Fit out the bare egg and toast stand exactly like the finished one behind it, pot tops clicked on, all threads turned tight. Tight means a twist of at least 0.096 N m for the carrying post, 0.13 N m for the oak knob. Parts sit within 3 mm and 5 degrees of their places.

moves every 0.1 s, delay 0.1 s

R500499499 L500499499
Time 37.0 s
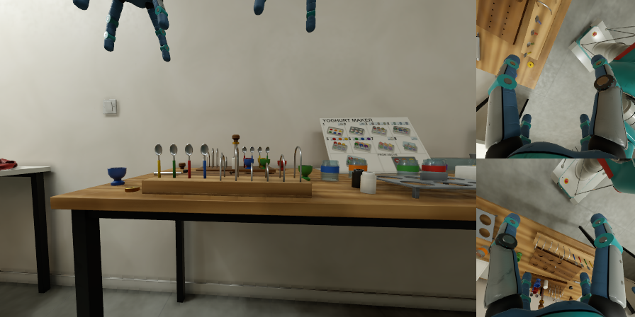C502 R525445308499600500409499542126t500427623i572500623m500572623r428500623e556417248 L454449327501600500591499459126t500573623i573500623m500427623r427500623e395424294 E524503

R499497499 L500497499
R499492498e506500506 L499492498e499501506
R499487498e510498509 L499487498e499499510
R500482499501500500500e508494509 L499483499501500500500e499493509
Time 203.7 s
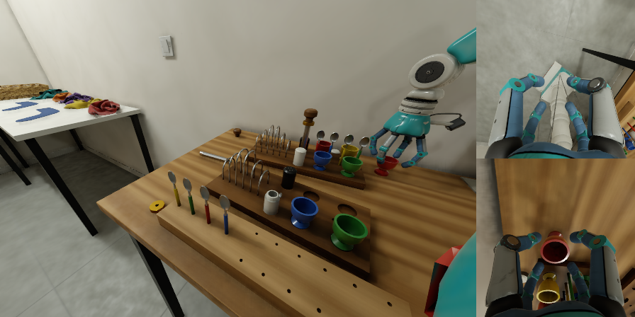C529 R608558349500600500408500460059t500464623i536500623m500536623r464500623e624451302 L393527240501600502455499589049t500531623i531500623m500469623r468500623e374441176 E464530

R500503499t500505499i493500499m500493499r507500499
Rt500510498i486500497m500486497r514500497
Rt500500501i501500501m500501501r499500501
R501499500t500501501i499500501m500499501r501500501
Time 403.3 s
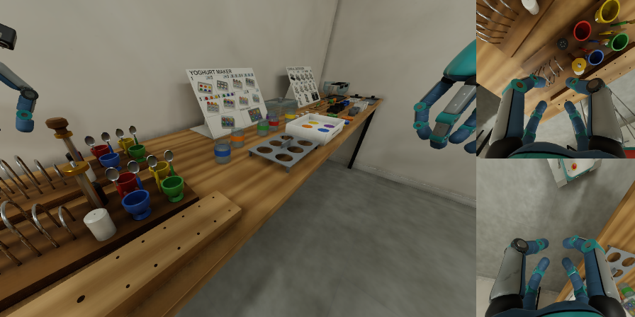C529 R577524304500600500466500594034t500477623i524500623m500524623r477500623e632453260 L421518300502600499564500577045t500529623i529500623m500471623r471500623e363451257 E500530

E527500
E556500
E580500
E585500
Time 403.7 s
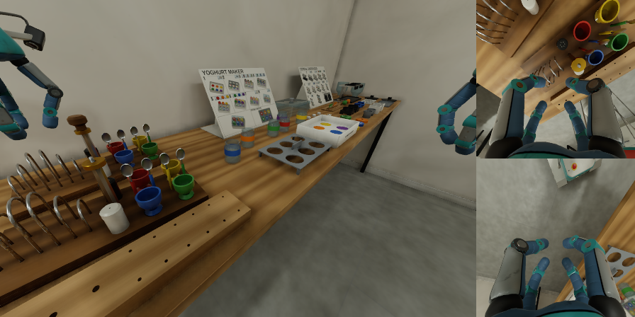C529 R584524296500600500475500597034t500477623i524500623m500524623r477500623e635453248 L428519307502600498571500570045t500529623i529500623m500471623r471500623e367451270 E505530

E567500
hold
hold
hold
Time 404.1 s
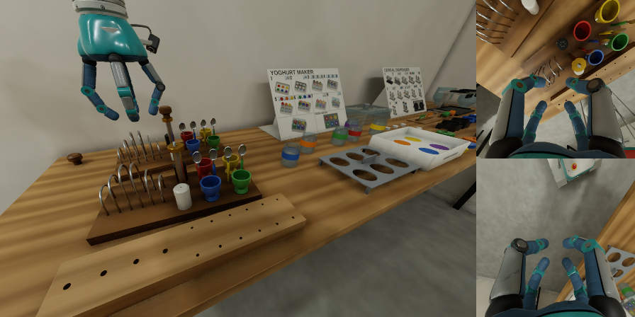C529 R601524267500600500506500600034t500477623i524500623m500524623r477500623e635453206 L456519324501600498589500545045t500529623i529500623m500471623r471500623e386451308 E523530

hold
hold
hold
hold
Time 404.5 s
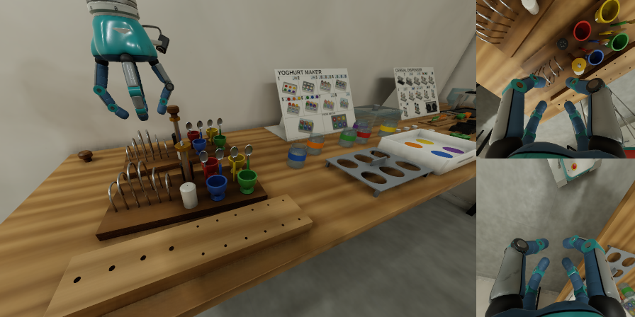C529 R602524265500600500507500600034t500477623i524500623m500524623r477500623e634453203 L458519325501600498590500544045t500529623i529500623m500471623r471500623e387451310 E524530

L495500502500497500500t500503500i503500500m500497500r497500500
L488503505500493500500
L478506511500486500500t500503500
L469509516500479501500
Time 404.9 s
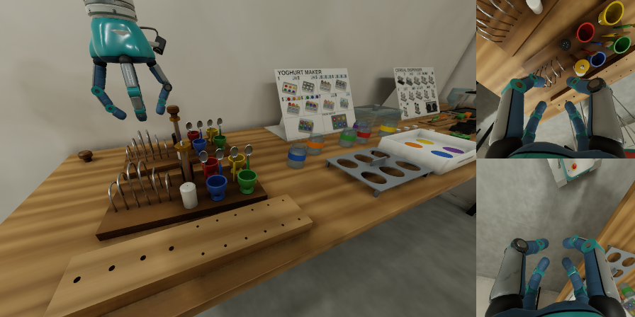C529 R602524265500600500508500600034t500477623i524500623m500524623r477500623e634453203 L455519326501600498588500548049t500531623i531500623m500469624r469500623e386451308 E524530

L461512520500475501500
L456514523500472501500
L455514524501471500500
L456514523501471501500
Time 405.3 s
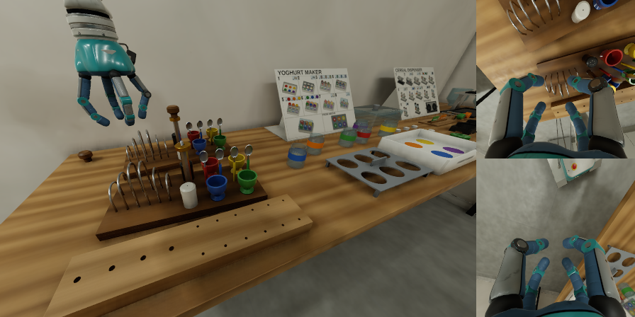C529 R602524265500600500508500600034t500477623i524500623m500524623r477500623e634453203 L440525335501600498565501576052t500533623i532500623m500468624r468500623e378453302 E524530

L456514523500471501500
L456514524500471501500
L455514524500471501500
L455514524501471500500
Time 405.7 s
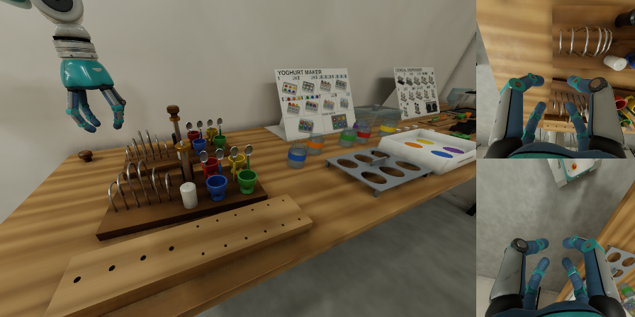C529 R602524265500600500508500600034t500477623i524500623m500524623r477500623e634453203 L420531346501600498526502596052t500533623i532500623m500468624r468500623e373454297 E524530

L456514523501472500500
L456514523501472501500e502504504
L456515524500471501500
L457515524501471501500
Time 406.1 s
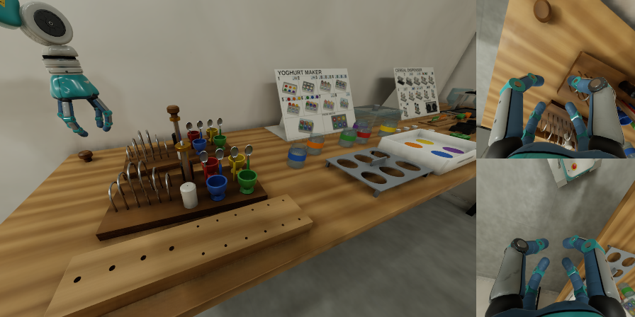C529 R602524265500600500508500600034t500477623i524500623m500524623r477500623e634453203 L401538357501600499483501599052t500533623i532500623m500468624r468500623e372456297 E524530

L457518523501471501500
L459520522501472501500
L467522518500475500500
L476522513500480500500
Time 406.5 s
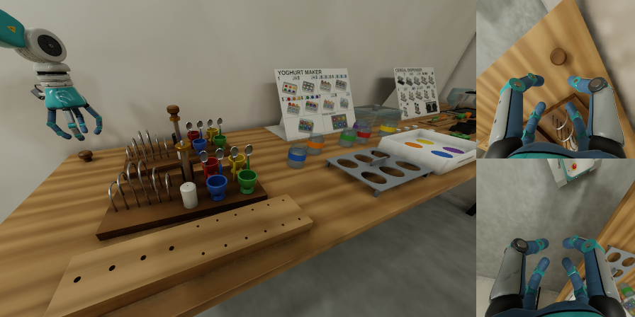C529 R602524265501600500508500600034t500477623i524500623m500524623r477500623e634453203 L382546367500600500443500582052t500533623i532500623m500468624r468500623e376462302 E524530

L487518507501488501500
L495513502
L499506499
L500501499500500500500
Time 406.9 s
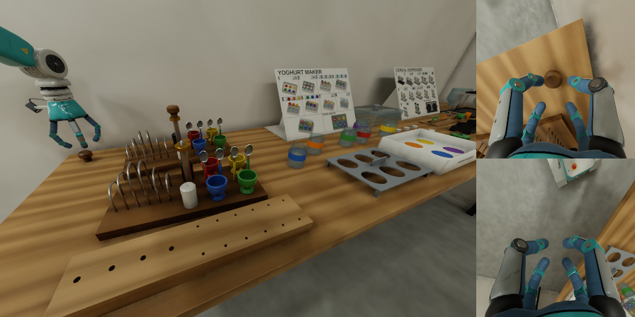C529 R602524265500600500508500600034t500477623i524500623m500524623r477500623e634453203 L375555371500600500428500569052t500533623i532500623m500468624r468500623e379469306 E524530

hold
hold
hold
L498503498
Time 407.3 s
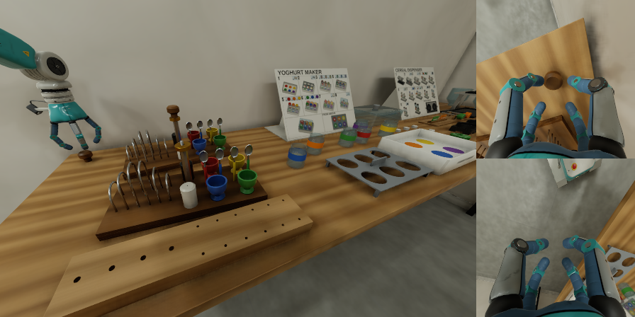C529 R602524265500600500508500600034t500477623i524500623m500524623r477500623e634453203 L375556371500600500428500569052t500533623i532500623m500468624r468500623e379469306 E524530

L496508496
L496513496
L497516498t500496500i496500500m500504500r504500500
L499515499t500496499i494500498m500506498r505500499
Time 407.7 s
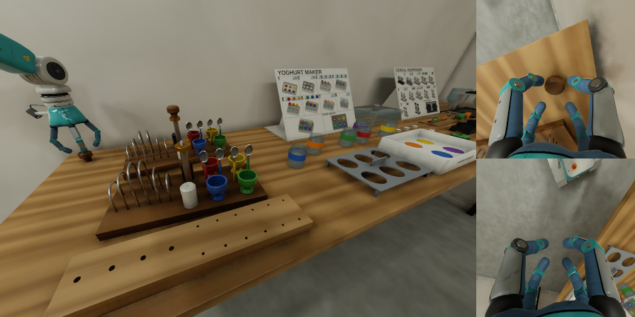C529 R602524265500600500508500600034t500477623i524500623m500524623r477500623e634453203 L374559370500600500428500569052t500533623i532500623m500468624r468500623e379471306 E524530

L500512499t500497500i497500500m500503500r503500500
Lt500496499i494500498m500507498r505500499
L500501500t500492497i488500496m500512496r511500496
Lt500500501i501500500m500499500r500500501
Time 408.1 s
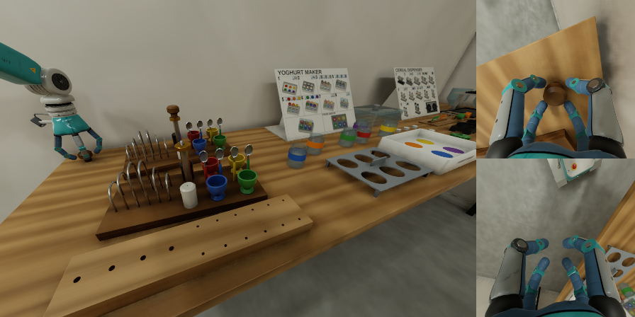C529 R602524265500600500507500600034t500477623i524500623m500524623r477500623e634453203 L374565370500600500428500569043t500529623i528500623m500472623r472500623e380474307 E524530

L500499499t500498501i499500501m500502501r502500501
Lt500501501r500500501
Lt500493498i490500497m500510497r510500497
Lt500488495i482500493m500518493r518500493
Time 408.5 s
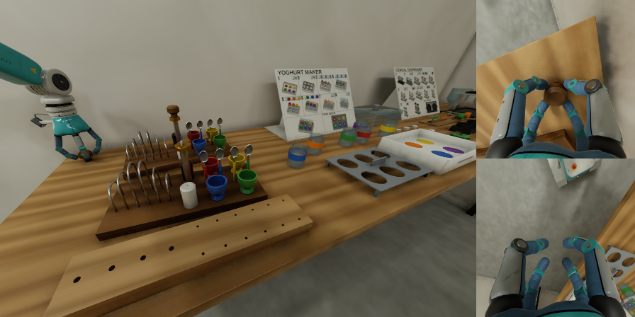C529 R602524265500600500508500600034t500477623i524500623m500524623r477500623e634453203 L374565370500600500428500569036t500526623i525500622m500476623r475500623e380474307 E524530

Lt500499501i502500501m500498501r498500501
Lt500498499i496500499m500504499r504500499
Lt500492497i488500495m500512495r512500495
Lt500488494i481500491m500519491r519500491
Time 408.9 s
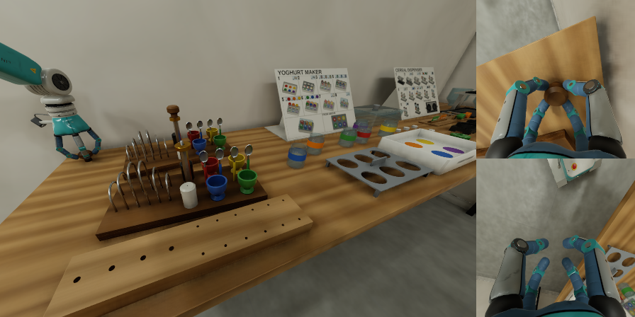C529 R602524265500600500508500600034t500477623i524500623m500524623r477500623e634453203 L374565370500600500428500569033t500524623i523500622m500478623r477500623e380474307 E524530

Li483500492r518500492
Lm500517492r517500492
hold
hold
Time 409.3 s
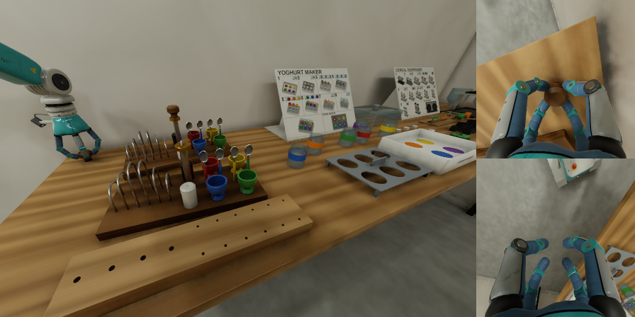C529 R602524265500600500508500600034t500477623i524500623m500524623r477500623e634453203 L374565370500600500428500569030t500523622i522500622m500479622r478500622e380474307 E524530

L500493500t500489496
L501487499
L507481494501499500500
L514477488500498500500
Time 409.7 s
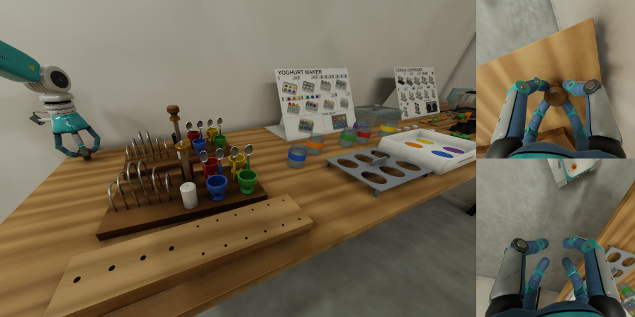C529 R602524265500600500508500600034t500477623i524500623m500524623r477500623e634453203 L375561369500600500428500569030t500523622i522500622m500480622r478500622e378471305 E524530

L524476480500497500500
L532476474500496500500
L537477471500495500500
L539479470500495500500
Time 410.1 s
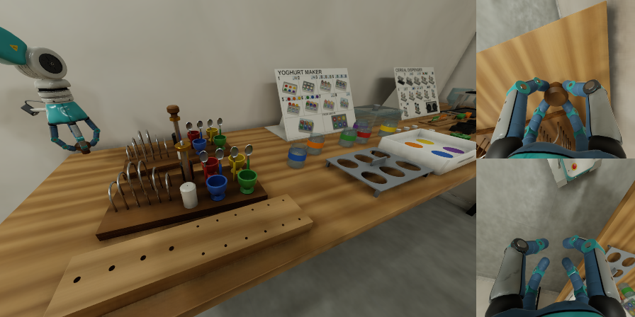C529 R602524265500600500508500600034t500477623i524500623m500524623r477500623e634453203 L386552360500600500424500565030t500523622i522500622m500480622r478500622e372460298 E524530

L540480471500495500500
L541481471499495500500
L542481472499495500500
L543481475500495500500
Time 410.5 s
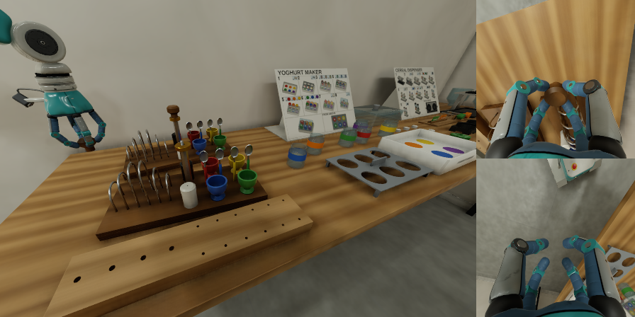C529 R602524265501600500508500600034t500477623i524500623m500524623r477500623e634453203 L402544349499600500420499560030t500523622i522500622m500480622r478500622e370456294 E524530

L544480477500495500500e504493503
L544480479500495500500e508493508
L546480481500496499500
L547481483499496499500
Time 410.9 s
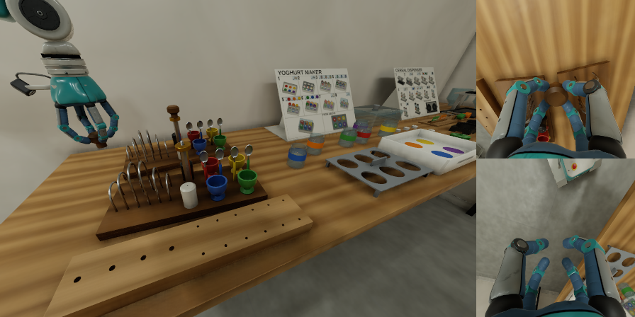C529 R602524265501600500508500600034t500477623i524500623m500524623r477500623e634453203 L421536339499600501416499554030t500523622i522500622m500480622r478500622e372453295 E524530

L547481486500495500500
L548481488500495500500
L548481489500495500500
L548482490500495500500
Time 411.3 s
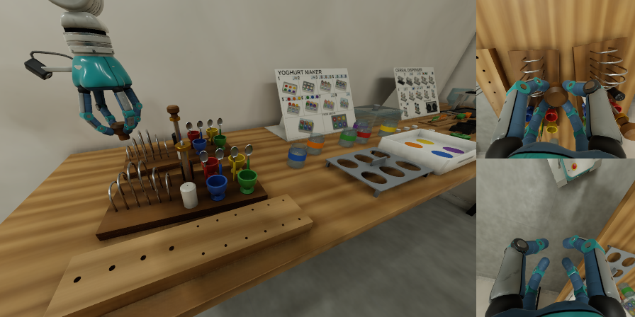C529 R602524265501600500508500600034t500477623i524500623m500524623r477500623e634453203 L442528333500600500413500548030t500523622i522500622m500480622r478500622e379452303 E524530

L549484491500495500500
L548486492500496500500
L542493492500496499500e535496520
L532500493500497499500e529499515
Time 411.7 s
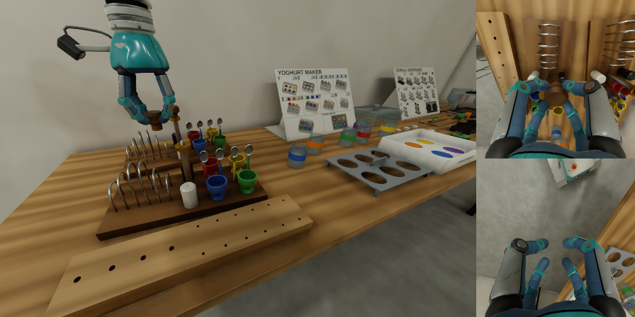C529 R602524265501600500508500600034t500477623i524500623m500524623r477500623e634453203 L463522328499600500409499542030t500523622i522500622m500480622r478500622e394452314 E524530

L518505496
L507508499500499500500
L501506499
hold
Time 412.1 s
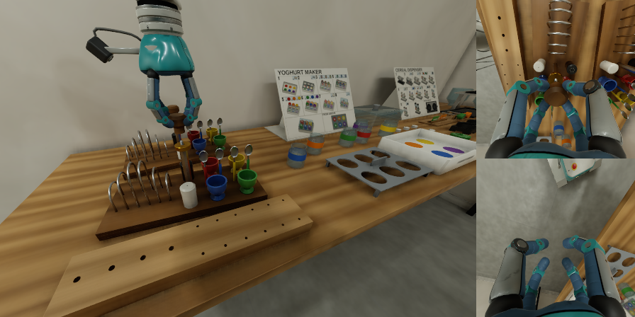C529 R602524265501600500508500600034t500477623i524500623m500524623r477500623e634453203 L472524327500600500408500539030t500523622i522500622m500480622r478500622e402452319 E524530

hold
hold
hold
L499500500
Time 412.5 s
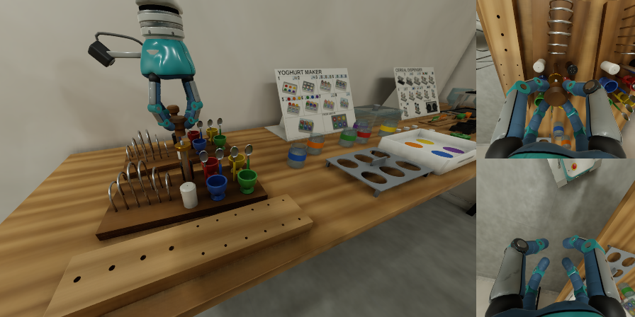C529 R602524265500600500508500600034t500477623i524500623m500524623r477500623e634453203 L472524327500600500408500539030t500523622i522500622m500480622r478500622e402453319 E524530

L499502500500500499500
L499504499500500498500
L499504499
L499503499
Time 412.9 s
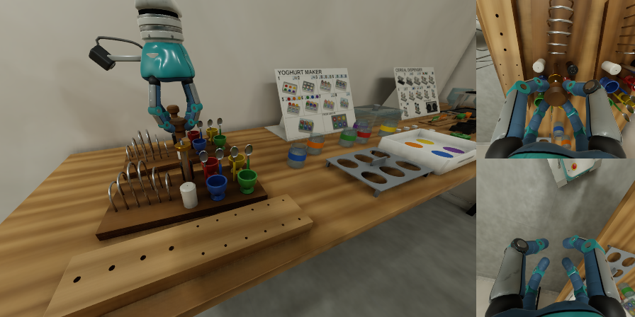C529 R602524265500600500508500600034t500477623i524500623m500524623r477500623e634453203 L472526327501600500408501539030t500523622i522500622m500480622r478500622e402453319 E524530

L500502499
L500502499499500500500
L500502500
L500502500
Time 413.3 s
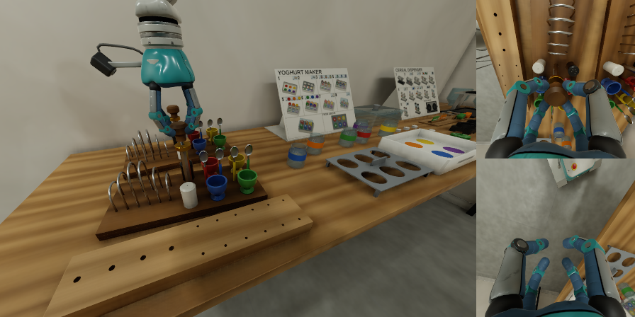C529 R602524265500600500508500600034t500477623i524500623m500524623r477500623e634453203 L472528326502600499408502539030t500523622i522500622m500480622r478500622e401454319 E524530

L500501499
L499501499
L499502499
L500502499
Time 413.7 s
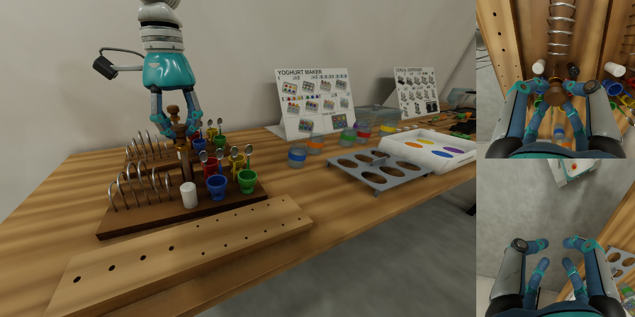C529 R602524265500600500508500600034t500477623i524500623m500524623r477500623e634453203 L472529327501600499408502539030t500523622i522500622m500480622r478500622e402455319 E524530

L500499499
hold
hold
hold
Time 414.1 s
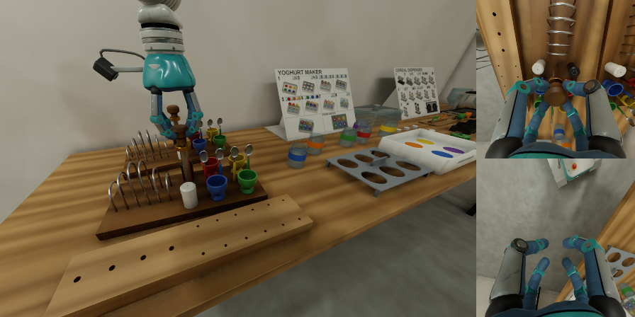C529 R602524265500600500508500600034t500477623i524500623m500524623r477500623e634453203 L472529327501600499408502539030t500523622i522500622m500480622r478500622e402455319 E524530

hold
hold
L499499499500513500500
L499499499501527500500
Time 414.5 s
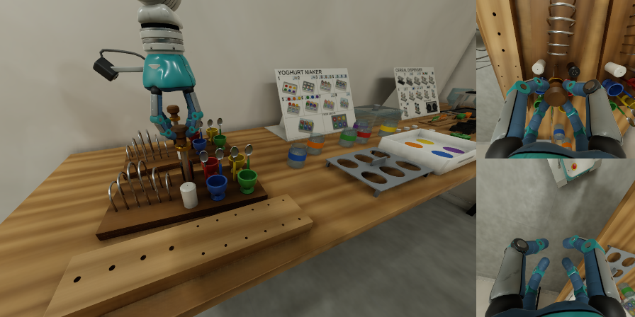C529 R602524265500600500508500600034t500477623i524500623m500524623r477500623e634453203 L472529326501600499408502539030t500523622i522500622m500480622r478500622e402455319 E524530

L500499499501541500500
L499499499500551501500
L499499499500557501500
L499499499500558500500e501500500
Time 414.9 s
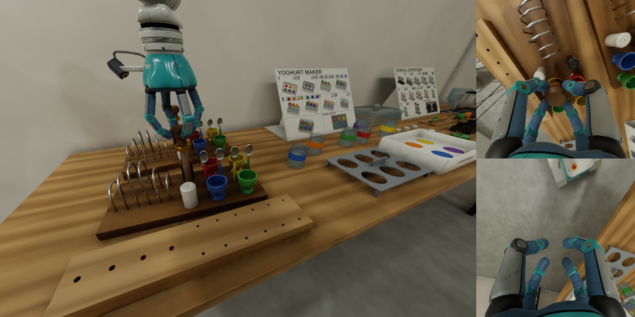C529 R602524265500600500508500600034t500477623i524500623m500524623r477500623e634453203 L472529326501600499443501582030t500523622i522500622m500480622r478500622e402456319 E524530

L499499499501558500500
L499499499501557501500
L499499499500557501500
L499499500500558501500e500500500
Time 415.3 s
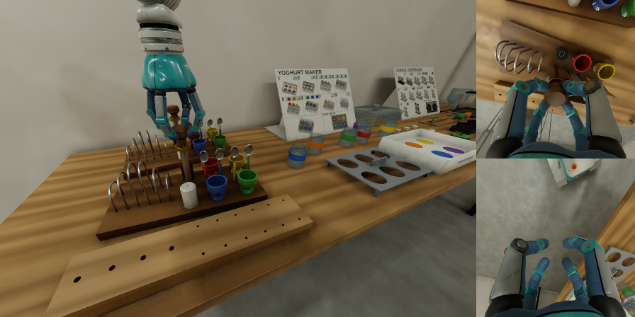C529 R602524265500600500508500600034t500477623i524500623m500524623r477500623e634453203 L472529326500600501526499597030t500523622i522500622m500480622r478500622e402457319 E524530

L499499500501558501500
L499499500501557500500
L499499500500557500500
L499499500500557501500e498498499
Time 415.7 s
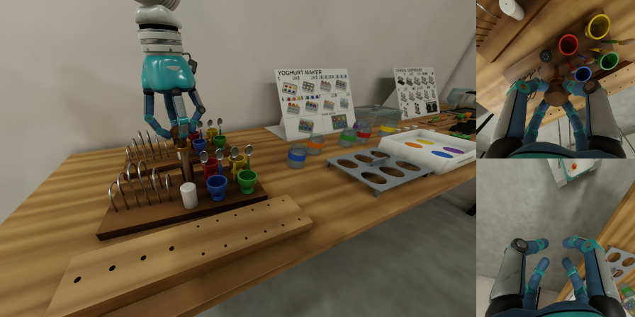C529 R602524265500600500508500600034t500477623i524500623m500524623r477500623e634453203 L471529326501600502590499544030t500523622i522500622m500480622r478500622e401457319 E524530

L499499500501558501500
L499499500501558501500
L499499500501558501500
L500499500501558501500
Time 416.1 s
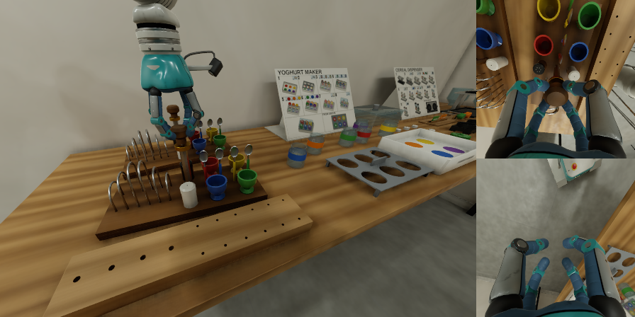C529 R602524265500600500508500600034t500477623i524500623m500524623r477500623e634453203 L471529327502600502592499460030t500523622i522500622m500480622r478500622e400457319 E524530

L500499500500557501500e500500500
L500499500500557501500
L500499500500558500500
L500499500501558500500e500501500
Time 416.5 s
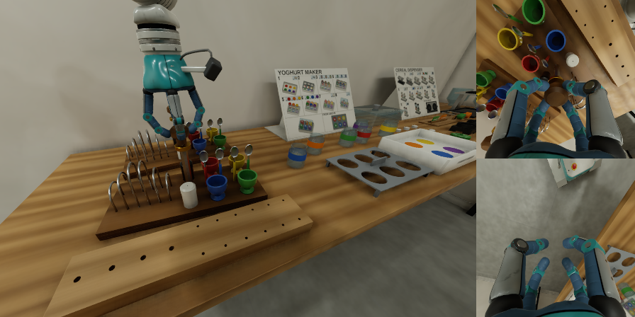C529 R602524265500600500508500600034t500477623i524500623m500524623r477500623e634453203 L471529327503600502530501405030t500523622i522500622m500480622r478500622e400458319 E524530

L500499500501557500500
L500499499501557501500
L500499499501558501500
L500499499501556501500e503501501
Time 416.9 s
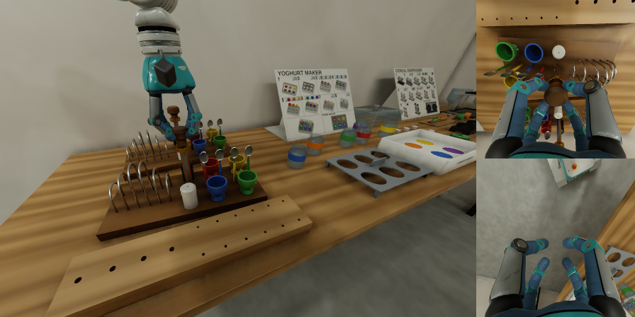C529 R602524265500600500508500600034t500477623i524500623m500524623r477500623e634453203 L472530327503600500448502415030t500523622i522500622m500479622r478500622e400459319 E524530

L500499499500546501500
L500499499500534500500
L500499499500519500500
L500499499500507500500
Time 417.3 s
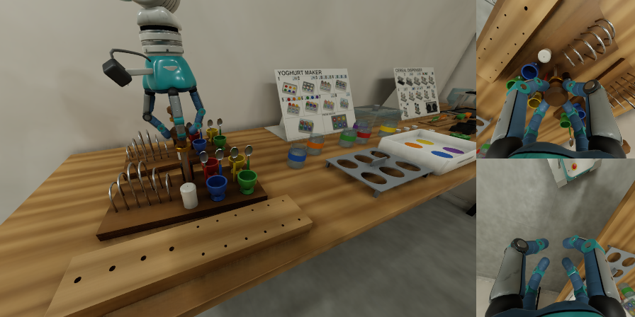C529 R602524265500600500508500600034t500477623i524500623m500524623r477500623e634453203 L472530327503600499404502471030t500523622i522500622m500480622r478500622e400459319 E524530

hold
hold
Lt500491496i488500495m500513494r513500495
Lt500497499i496500499m500504499r504500499
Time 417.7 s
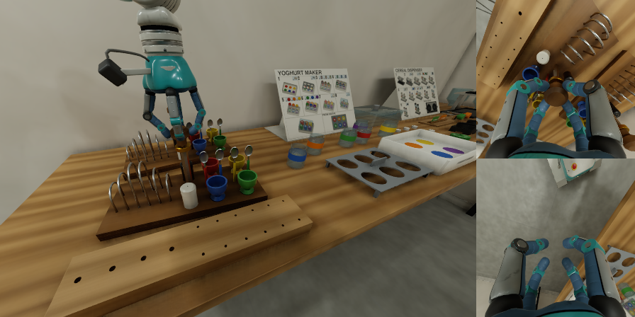C529 R602524265500600500508500600034t500477623i524500623m500524623r477500623e634453203 L472530327502600499404502473030t500523622i522500622m500480622r478500622e400459319 E524530

L499499499t500501500i501500500m500499500r499500500
Lt500502500i502500500m500498500r498500500
Lt500503500i503500500m500497500r497500500
Lt500504500i504500500m500496500r496500500
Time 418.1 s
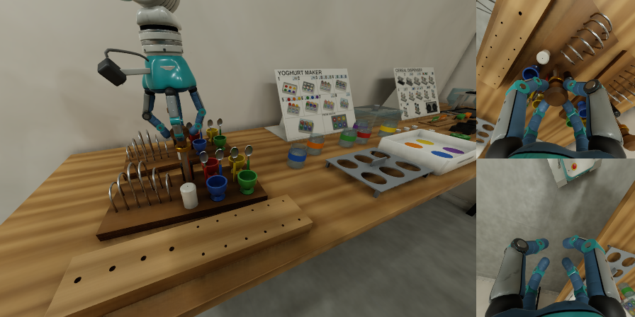C529 R602524265500600500508500600034t500477623i524500623m500524623r477500623e634453203 L472529327503600499404502473034t500525622i523500622m500478622r476500622e400459319 E524530

Lt500505500i506500500m500492500r494500500
Lt500505501i506500501r494500501
hold
Li503500501m500497501
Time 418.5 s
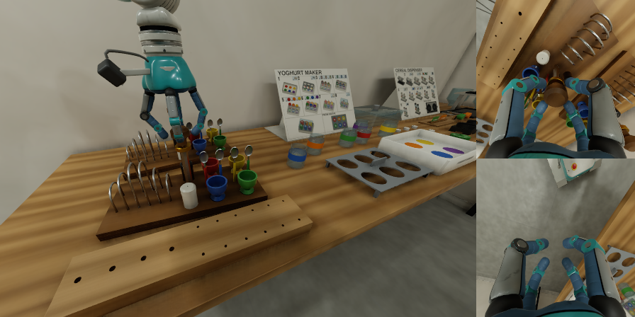C529 R602524265500600500508500600034t500477623i524500623m500524623r477500623e634453203 L472530327503600499404502473045t500530623i529500622m500471622r471500622e400459319 E524530

Lt500501500
L499499499501498500500r499500500
L499499499502494501500
L499499499501485501500
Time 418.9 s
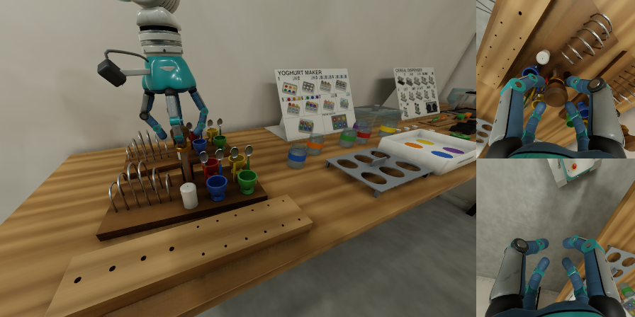C529 R602524265500600500508500600034t500477623i524500623m500524623r477500623e634453203 L472530327503600500404502472050t500532623i531500623m500468623r469500623e400459319 E524530

L500498500500474500500e501497500
L500498500500459499500
L500498499500448499500
L500499499500444499500
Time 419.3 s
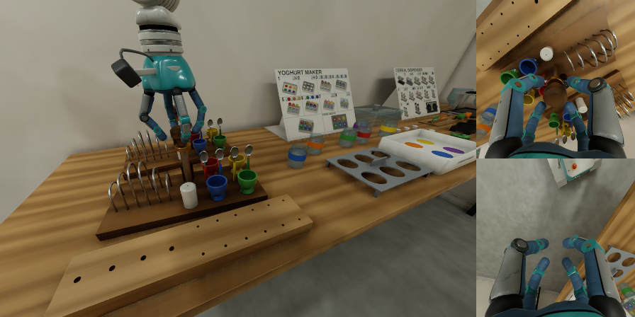C529 R602524265500600500508500600034t500477623i524500623m500524623r477500623e634453203 L472529327502600501422502438050t500532623i531500623m500468623r469500623e400458319 E524530

L500499499500443499500e502497500
L500499499499443499500
L499498500499443499500
L499498500500443499500
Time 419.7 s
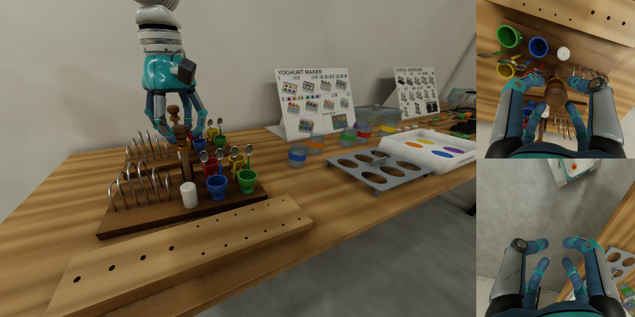C529 R602524265500600500508500600034t500477623i524500623m500524623r477500623e634453203 L472529326502600501494501400050t500532623i531500623m500468623r468500623e401458319 E524530

L499499499500443500500
L500499499500443500500e500496500
L500499499500442499500
L500498499500442499500
